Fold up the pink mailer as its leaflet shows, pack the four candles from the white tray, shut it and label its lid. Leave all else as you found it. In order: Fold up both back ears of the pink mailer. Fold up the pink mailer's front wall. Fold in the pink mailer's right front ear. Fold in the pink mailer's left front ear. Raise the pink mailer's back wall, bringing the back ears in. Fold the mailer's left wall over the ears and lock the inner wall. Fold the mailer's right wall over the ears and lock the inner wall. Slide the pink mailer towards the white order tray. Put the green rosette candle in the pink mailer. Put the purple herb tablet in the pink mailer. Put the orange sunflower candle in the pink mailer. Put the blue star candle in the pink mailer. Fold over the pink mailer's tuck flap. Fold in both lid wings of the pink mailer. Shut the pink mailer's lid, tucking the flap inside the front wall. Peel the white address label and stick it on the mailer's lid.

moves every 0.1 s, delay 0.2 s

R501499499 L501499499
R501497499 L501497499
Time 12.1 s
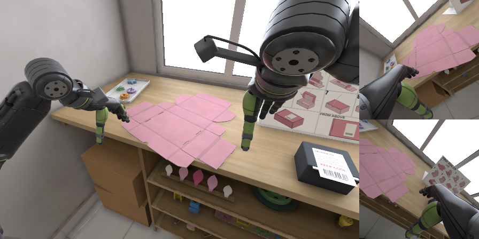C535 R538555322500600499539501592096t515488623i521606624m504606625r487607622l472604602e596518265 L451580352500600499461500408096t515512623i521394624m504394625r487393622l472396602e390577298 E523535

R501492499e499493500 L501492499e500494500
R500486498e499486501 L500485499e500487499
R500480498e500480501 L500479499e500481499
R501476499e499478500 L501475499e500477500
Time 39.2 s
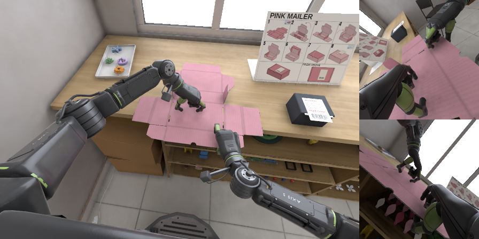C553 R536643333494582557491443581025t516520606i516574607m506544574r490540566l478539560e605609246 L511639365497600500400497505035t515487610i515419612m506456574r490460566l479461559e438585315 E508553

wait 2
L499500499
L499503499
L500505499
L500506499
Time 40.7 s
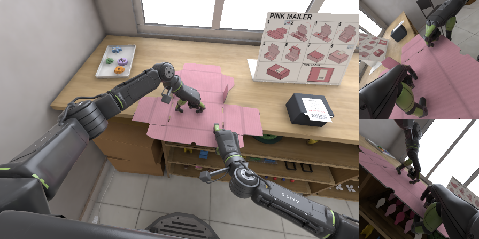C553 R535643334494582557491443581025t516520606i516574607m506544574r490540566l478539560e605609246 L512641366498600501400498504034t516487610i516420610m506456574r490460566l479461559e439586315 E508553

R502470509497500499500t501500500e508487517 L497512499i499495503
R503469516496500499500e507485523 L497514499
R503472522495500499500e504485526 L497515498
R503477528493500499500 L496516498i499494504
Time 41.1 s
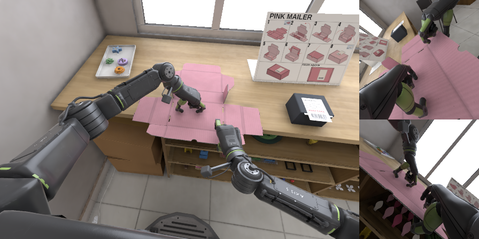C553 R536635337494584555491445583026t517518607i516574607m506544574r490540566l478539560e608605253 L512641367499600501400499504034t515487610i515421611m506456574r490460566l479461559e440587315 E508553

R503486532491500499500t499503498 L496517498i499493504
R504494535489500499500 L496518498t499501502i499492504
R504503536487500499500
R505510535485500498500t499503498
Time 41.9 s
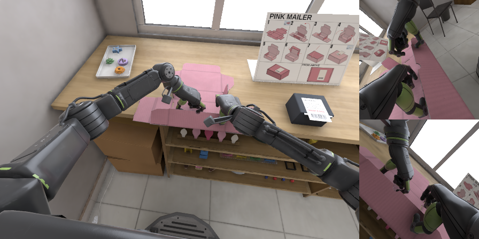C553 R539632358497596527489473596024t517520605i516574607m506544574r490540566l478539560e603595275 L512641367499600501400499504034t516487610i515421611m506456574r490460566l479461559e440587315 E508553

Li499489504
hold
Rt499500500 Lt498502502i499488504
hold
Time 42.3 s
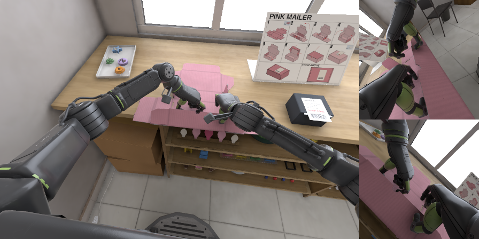C553 R539632359497596527489473596024t517520606i516574607m506544574r490540566l478539560e604594275 L512641367500600501400500504034t515487611i515420611m506456574r490460566l479461559e440587315 E508553

R501500496504500500500
R500494483510501501500t498500500 Li499487504
R501492474512502501500 Lt498503502
R506495473510503501500t500499501
R513500477504506501500
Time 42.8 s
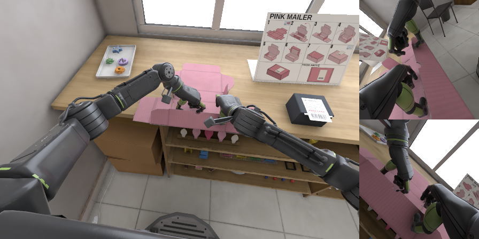C553 R539629354496593536490464593024t516520605i516574607m506544574r490540566l478539560e607597268 L512641367500600501400500504034t516487611i515420611m506456574r490460566l479461559e440587315 E508553

R520504482498509500500t501499501
R525508488492510500500t501499500 Lt497504502
R527512492488510501500e509492497
R529515496486510501500t499500500e509490500
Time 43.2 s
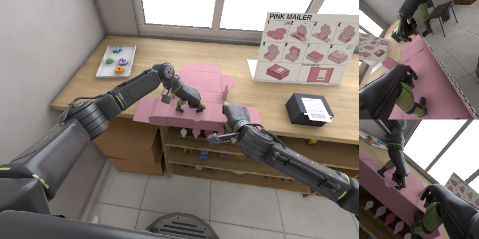C553 R545629344500592539499461592025t517519606i516574607m506544574r490540566l478539560e611598261 L512641367500600501400499504034t516487611i515420611m506456574r490460566l479461559e440587315 E508553

R529516498484509501500 Li498486504
R522513500487506501500
R510507501 Lt497504501
Li499486504
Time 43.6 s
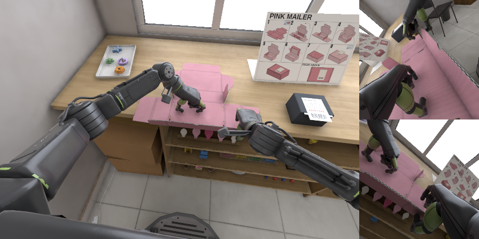C553 R558635341502598519513481597025t516519606i516574607m506544574r490540566l478539560e614594261 L512641367499600501400499504034t515487611i515420611m506456574r490460566l479461559e440587315 E508553

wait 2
Li499485504
hold
R500501503
R501502504
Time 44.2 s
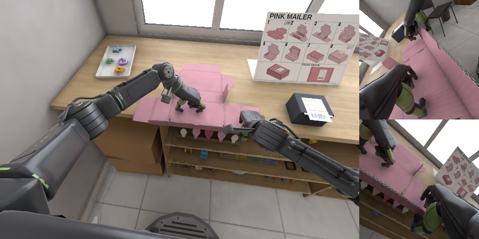C553 R559636340502599516514484598025t516519606i516574607m506544574r490540566l478539560e614594260 L512641367500600501400500504035t514488611i516420611m506456574r490460566l479461559e440587315 E508553

R501501503 Li498485504
Lt499502501
hold
Lt500501501
R501503506499500500500
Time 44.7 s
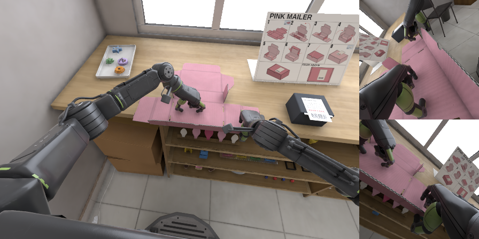C553 R559636341502599516514484598025t516519606i516574607m506544574r490540566l478539560e614594261 L512641367500600501400500504036t513488610i515419611m506456574r490460566l479461559e440587315 E508553

R503507513 Lt501501501
R502507519498500500500
R500504522497500500500 Lt501500501
R498500524496500501500t501500500
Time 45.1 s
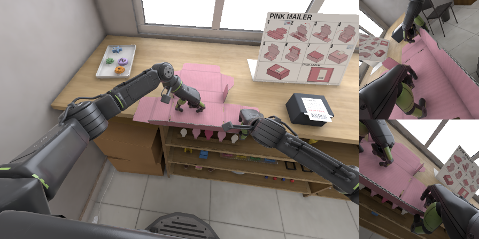C553 R560638346502599514514485598025t516519606i516574607m506544574r490540566l478539560e612595263 L512641367500600502400500505036t514488610i515419611m506456574r490460566l479461559e440587315 E508553

R496499525495500501500t501501500 Lt502500501
R496499519496500500500
R498499509
hold
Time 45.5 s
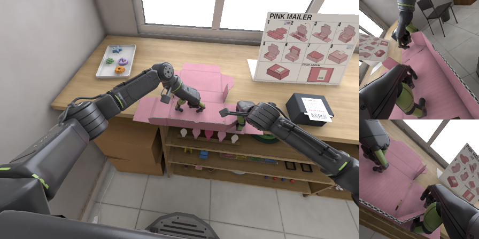C553 R559638354502600508514492599025t517519607i516574607m506544574r490540566l478539560e608594271 L512641367500600501400500505035t514488610i516419611m506456574r490460566l479461559e440587315 E508553

hold
Lt502500500i497487504
Rt500501499 Lt503500500
R493500507498496500500
R482500515495490501500
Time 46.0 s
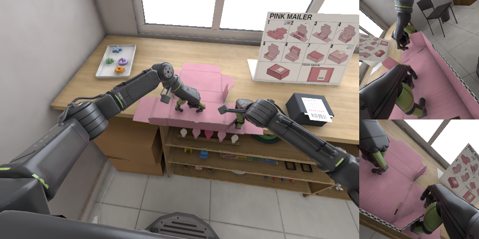C553 R558638355502600508514492599025t517519607i516574607m506544574r490540566l478539560e607594271 L512641367500600501400500505035t514487610i515419611m506456574r490460566l479461559e440587315 E508553

R473500520495487501500t501500500e484492524
R471500520495489500500
R472501515
R474502509499501501500 Li497487504
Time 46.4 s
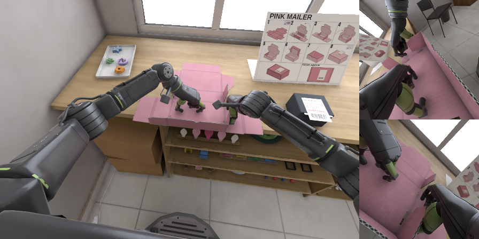C553 R548638361500600501498499600024t517520606i516574607m506544574r490540566l478539560e601592280 L512641367501600501400501505035t515487610i515419611m506456574r490460566l479461559e440587315 E508553

R478504500499508501500
R482505492500515500500
R488505491500513500500
R496502496500506500500
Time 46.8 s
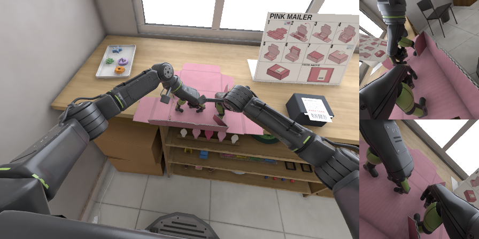C553 R538639361500600500509500600024t517520606i516574607m506544574r490540566l478539560e592595284 L512641367501600501400501505035t515487610i515419611m506456574r490460566l479461559e440587315 E508553

hold
Rt500499500 Li497488504
R501501500
Rt501499500
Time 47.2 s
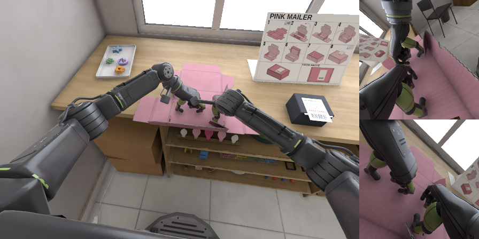C553 R537639360500600500514500599024t517520606i516574607m506544574r490540566l478539560e591596284 L512641367501600501400501505035t515487610i515419611m506456574r490460566l479461559e440587315 E508553

hold
hold
R505496504500496500500 Li498488504
R512488509500490500500t502499500
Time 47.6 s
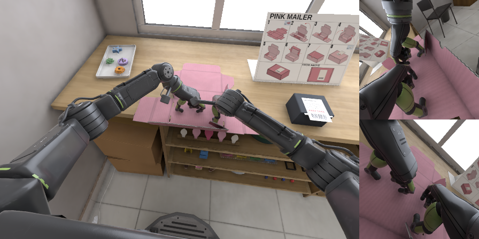C553 R537639360500600500514500599025t517519606i516574607m506544574r490540566l478539560e591596284 L512641367501600501400501505035t515487610i515419611m506456574r490460566l479461559e440587315 E508553

R519480509501488500500
R522475504502489500500 Lt501500501
R521472497502490500500t499500500
R519469493502490500500t498501500e526482491 Li497489505
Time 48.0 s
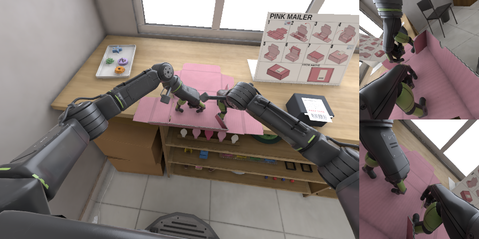C553 R544632362500600502498498600026t519518606i516574607m506544574r490540566l478539560e598591283 L512641367501600501400501505035t515487610i515419611m506456574r490460566l479461559e440587315 E508553

R515469493501489500500e523480493
R511471494499486500500
R508473494497484500500t499500500
R506475494496483500500
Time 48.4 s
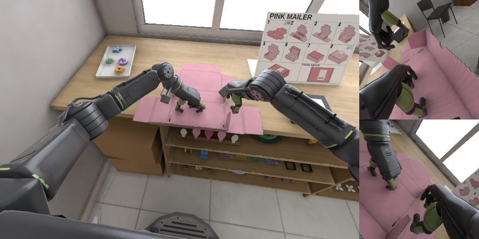C553 R550618359500600504480496598025t517519606i516574607m506544574r490540566l478539560e607583280 L512641367501600501400501505035t515487610i515419611m506456574r490460566l479461559e440587315 E508553

R504481497497487500500 Li498488504
R502492500499494500500
hold
R500501501
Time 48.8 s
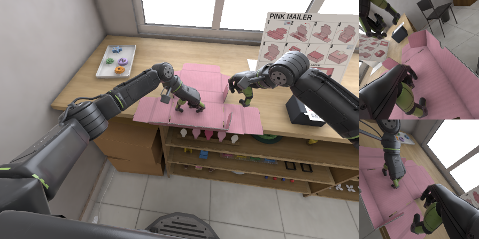C553 R552610357500600500462500593025t516519606i516574607m506544574r490540566l478539560e611578280 L512641367501600501400500505035t515487610i515419611m506456574r490460566l479461559e440587315 E508553

hold
Rt500499502i500502503m500500502
Rt502495510i500509512m500501514r500499505l501500501
Rt501485516i501520517m499514535r499503528l501498516
Rt499475515i503525512m498545546r497530551l499512540
Rt499476507i505519504m499553534r496562547l493545545
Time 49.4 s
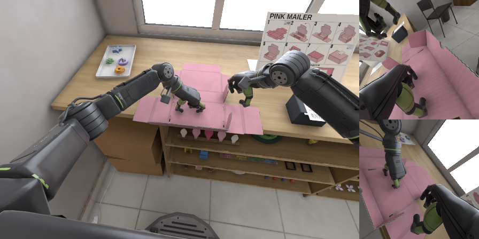C553 R552610357500600500463500593032t518516613i516581617m506543584r490539570l479539561e611578280 L512641367501600501400500505035t515487610i515419611m506456574r490460566l479461559e440587315 E508553

Rm500542514r498562524l492565524
Rt499493498i502503499m500524501r501535504l495547504
Rm500512500r501513498l500521494
Rl500508496
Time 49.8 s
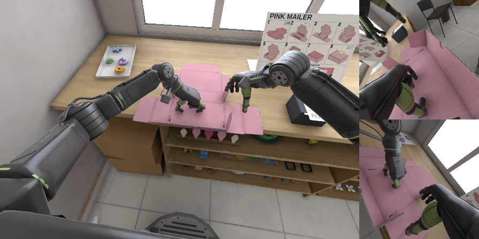C553 R552610357500600500463500593096t517490624i521605624m504598626r487600623l472591608e611578280 L512641367501600501400500505035t515487610i515419611m506456574r490460566l479461559e440587315 E508553

Rr500503499 L495512498499497504500t500497499i499498501
L488492498499492503500t501490499i501509499m500500498r500499498l500500499
R497500502500496500500t499515502i500493500m500490500r500491500l500491504 L482472499499487502500t501483497i503518496m500500497r500500497l501500497
R487498503500486500500t499518502i500491500m500488500r500488500l500491505 L480456499501483499500t501481496i503522493m500500497r500500497
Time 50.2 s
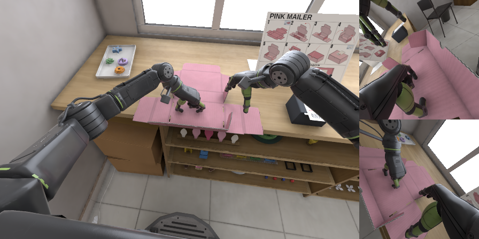C553 R551610357500600500463500593096t516488623i521601626m504606625r488606622l472603603e610578279 L511641366500600501400500502034t515486610i515417611m506456574r490460566l479461559e436587314 E508553

R479497503500477500500t500515501i500490500m500489500r500488500 L477454496502480497500t500505499i500498498m500500502r500500502l500500502
R484498502500482499500t500511500i500491499m500489500r500488500l500492503 L482471495501485497500t500509499m500500502r500500502l500500502
Rt500505500i500490500m500488500r500488500l501492502 L493490497m500500502r500500502
R500500500t500506500i500491500m500489500r500490500l501491502 L500499499m500500501r500500501l500500501
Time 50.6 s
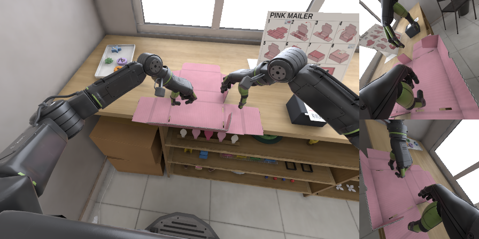C553 R546610358500600500442500582073t515505625i521591626m504594626r488594622l472595607e607577282 L502624365502600502403502476015t516475607i517432607m506457573r490460564l479461558e420583311 E508553

Rt500510499i500498500m500500499r500497500l500497500
Rt500503500i500498500m500497500r500498500l500497500
Rt500507499i500495499m500496499
R498498499500499500500t500497500i500498500m500497500 L498497498500499500500
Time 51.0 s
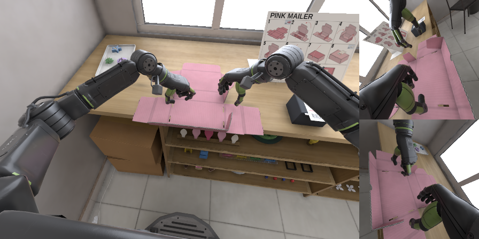C553 R545610358500600499440501580054t515515624i521583626m504585625r488583622l473585609e606577282 L501624364502600501403502474024t516480606i516426608m506457574r490460566l478461560e420583310 E508553

R492498500501492500500 L491488497501491498500
R485498501501484500500 L483479495502482496500
R480499503500479500500 L476478490502476495500
R479502505500476500500 L473480485503473495500
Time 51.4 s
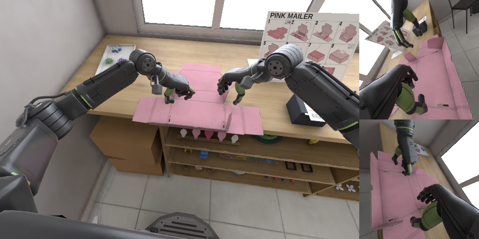C553 R543610359500600500434500575053t515513624i521581626m504582625r488582622l473584609e604577284 L499620364504600503406504465024t516480606i516426608m506457574r490460566l478461560e414583308 E508553

R479509505500476499500 L472489479504471495500
R481517505500478499500 L474498474505471495500
R483528504500481499500 L475505470505471495500
R485536502500484498500 L476510470506471496500
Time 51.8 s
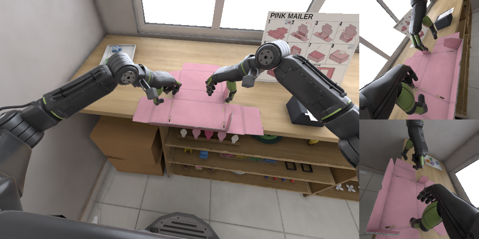C553 R534613361501600500412501548054t515513624i521581626m504582625r488582622l473584609e595577291 L487614357509599511429514431024t516480606i516426608m506457574r490460566l478461560e399584297 E508553

R488537501500488498500 L479516476505472497500
R492536500500491499500 L482522484503475498500
R496532500500495499500 L488528495500480499500
R499526499 L493532504497484500500
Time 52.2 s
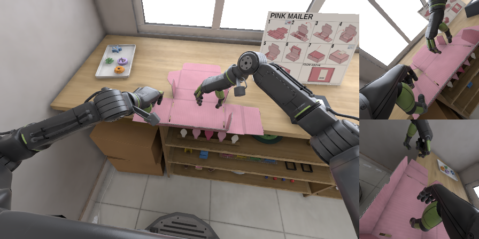C553 R528628363503600499404503527054t515513624i521581626m504582625r488582622l473584609e586583294 L477620346508597522465523409024t516480606i516426608m506457574r490460566l478461560e394592285 E508553

R501514499 L496533511495489502500
R501504499500500500500 L499530513494493502500
R501501499i500501500 L500518508496497501500
L501506502498499500500
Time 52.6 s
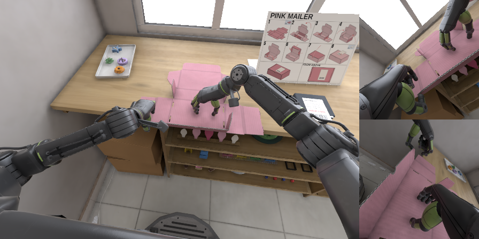C553 R527637363503600499403503524054t515513624i521580625m504582625r488582622l473584609e583585294 L474634349503598518485519403024t516480606i516426608m506457574r490460566l478461560e399599284 E508553

hold
Ri500502500
hold
hold
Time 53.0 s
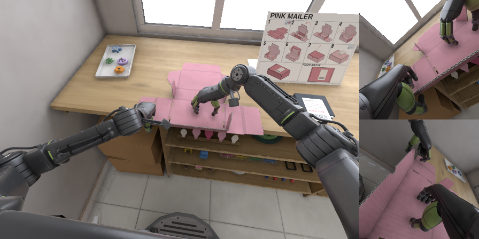C553 R527638363503600499403503524054t515512624i521581625m504582625r488582622l473584609e583585294 L474637350502599515487516402024t516480606i516426608m506457574r490460566l478461560e400600285 E508553

hold
L501499500
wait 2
Ri501502500m499499500
hold
R501502499i500503500
R501505498
R501508498
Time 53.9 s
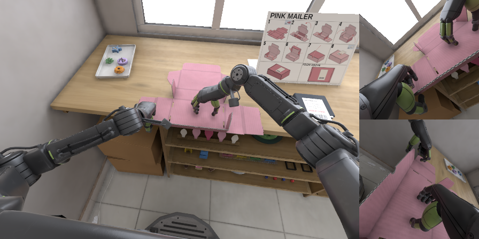C553 R527638363503600499403503524054t515512624i521581625m504581625r488582622l473584609e583585294 L474637351502599515487516402024t516480606i516426608m506457574r490460566l478461560e400600285 E508553

R501510498i500503501m500500501 L501499499
R501513498
R502515498i500504501m501502501
Ri500506501
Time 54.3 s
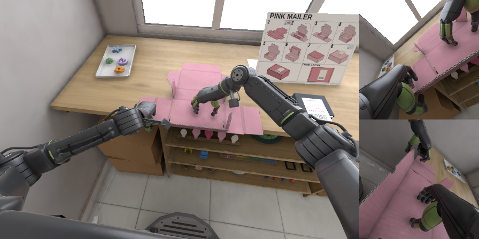C553 R527638364501600500403501524052t515512624i521579625m504579625r488582622l473584609e582586295 L474637351502599516487516402024t516480606i516426608m506457574r490460566l478461560e401600286 E508553

hold
Ri499507501m500504501
Ri499508501
Rm500505501
R502516498i499508501 L501501505
R502517498i499509501m500505501 L503503513
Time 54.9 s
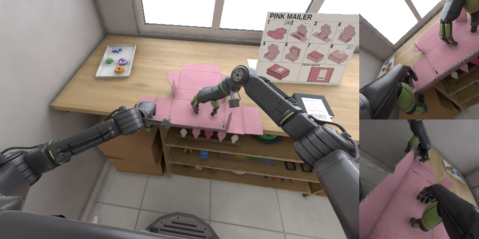C553 R527638364500600500403500524052t515513624i521579625m504579625r488582622l473584609e582586295 L474637351502599516487516402024t516480606i516426608m506457574r490460566l478461560e401600286 E508553

L505503520499500501500
Ri499510501m500505501 L506501522498500501500
L508497522496500500500e513495517
Rt501499501i499511501m500505502 L511494522495500500500e515493520
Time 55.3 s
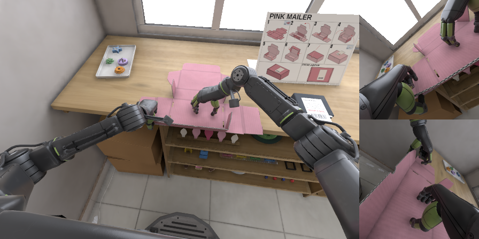C553 R527638364500600500403500524052t515513624i521579625m504581625r488582622l473584609e582586295 L476638357501599515486515402025t516481606i516426608m506457574r490460566l478461560e405600290 E508553

L510495517496500501500
R502518498i499512501 L505497508
R502518498 L500499503
Ri499513500
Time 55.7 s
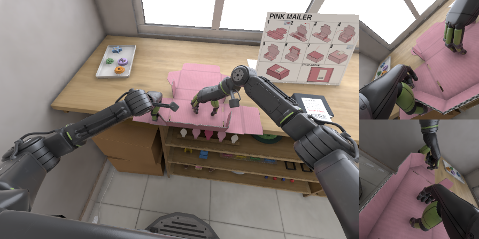C553 R527638364500600500403500524052t515513625i521579625m504581625r488582622l473584609e582586295 L479636364501600509486509401025t516481607i516426608m506457574r490460566l478461560e410598296 E508553

hold
hold
Rt501497499i499514500 Lt501500499
L500501503
L500502503
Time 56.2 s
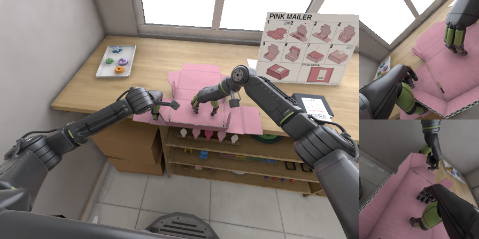C553 R527638364500600501403500524052t515513625i521579626m504582625r488582622l473584609e582586295 L479636364501600509486509401025t516481607i516426608m506457574r490460566l478461560e410598296 E508553

Rt499500500i498515500
Rt499501500
hold
Rt500501500m500503501
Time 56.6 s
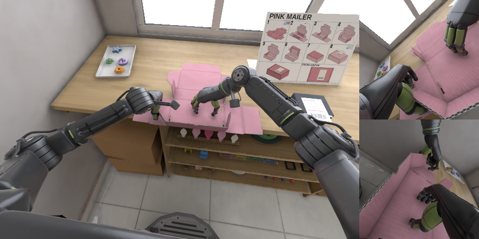C553 R527638364499600501403499524055t515511624i521580626m504582625r488582622l473584609e582587295 L479636365501600509486509401025t517481606i516426608m506457574r490460566l478461560e410598296 E508553

Ri498515499 L510499505497505500500t501500500
L523497510494511500500
Ri499516499 L531498511494513501500
Rt500501500 L533500510495511501500
Rt499502501 L531502506t502500500
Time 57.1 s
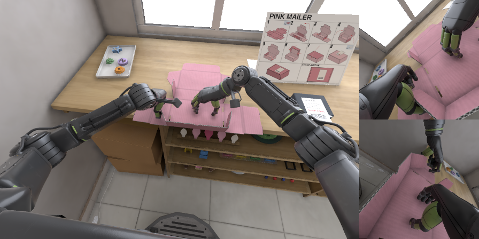C553 R527638364500600501403499524056t515511624i520582625m504582625r488582622l473584609e582586295 L486635367501600504476504403025t517481606i516426608m506457574r490460566l478461560e416597302 E508553

Rt499503501i500505501m499501501 L527503501499498500500
Rt500508500i501496500m499499500 L521506494499490500500
Rt500513499i501490500m499498500 L515508488500485500500t502500500
Rt500520497i501487499m500496499 L508507489500488500500
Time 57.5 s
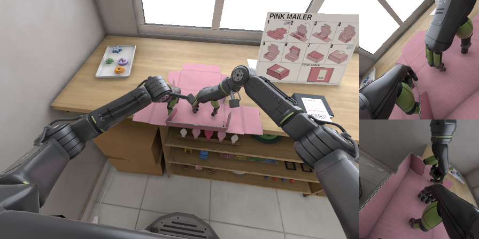C553 R527638364500600501403500524059t516511625i520587625m505581625r488582622l473584609e582586295 L499636368500600500472500404025t518481606i516426608m506457574r490460566l478461560e427598305 E508553

Ri500487500m500497500 L503503495t502500500
Rt500515498 L501500499500499500500
Rt500502500i500491500
Rt499485502i501499501m500505501
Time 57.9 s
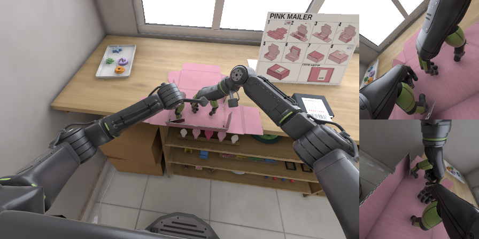C553 R526638364500600500403500524039t515526623i521583624m504577624r488582622l473584609e582586295 L502638364501600500485500401025t520481606i516426608m506457574r490460566l478461560e431601304 E508553

R507518496t499483502m500506501
Rt499480502m500507502
R507519495t499480501i500498501
Rt499480501m499505501 L496493504500504500500
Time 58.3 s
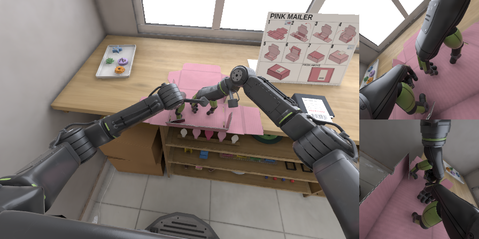C553 R526638365499600501403499524042t516524623i521582625m504579625r488582622l473584609e582586295 L502638364501600500485500401025t520481606i516426608m506457574r490460566l478461560e431601304 E508553

Rt499482500i500498501 L490485509501510500500t500500501
Rt500486500m500505501 L485478509502512500500e477484505
Ri501497501m500505501 L481474505502511500500
Rt500502500 L480471501502510499500t497500500
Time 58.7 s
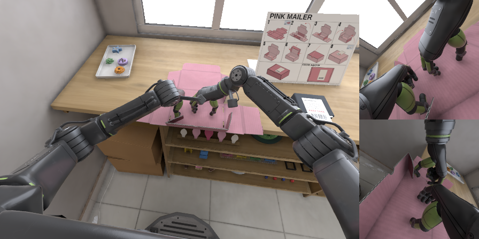C553 R526638365500600501403500524060t514507624i521583625m504581625r488582622l473584609e582586295 L499634366500600501476501403025t520481606i516426608m506457574r490460566l478461560e425597305 E508553

Rt500508500i501495501 L481470498501510499500
Rt500510501 L484470497500512500500t497500500
Rt500510500i500493501 L489472499499515501500
Rt501511500 L493475501497516501500
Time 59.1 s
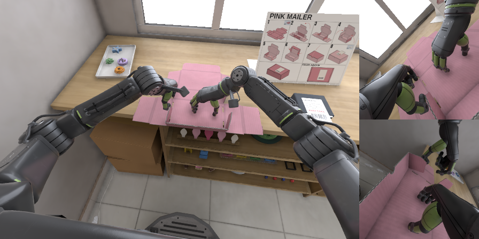C553 R526638365499600501403499524065t515504624i521584625m504582625r488582622l473584609e582587295 L490621366502600503461504408025t518481607i516426608m506457574r490460566l478461560e414590305 E508553

Rt501511500i500491501m499502501 L495476501497517501500
Rt501510501 L497482501498512501500
Rt501509500i501491500m500501501 L499492501499505500500
Rt501509500i501490500
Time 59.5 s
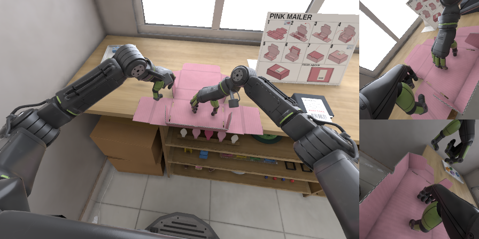C553 R526638365499600501403499524059t515510624i521584626m504583625r488582622l473584609e582586295 L487610366500600501440501420025t517481607i516426608m506457574r490460566l478461560e411583307 E508553

Rm500500501 L500501501
Ri500490500
Ri500490500
R506519495t500507500i500490500
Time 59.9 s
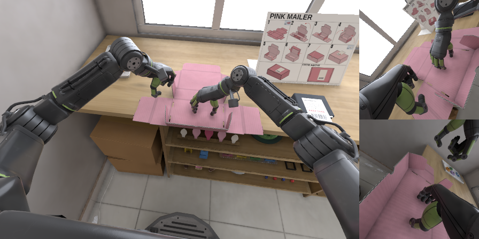C553 R526638365499600501403499524055t515513625i521583626m504582626r488582622l473584609e582586295 L487610366501600500438500422025t517481607i516426608m506457574r490460566l478461560e411583307 E508553

Ri500489499m500501501 L502500500
Rt500505500
Rm500500501
Rt500503500
Ri500489499
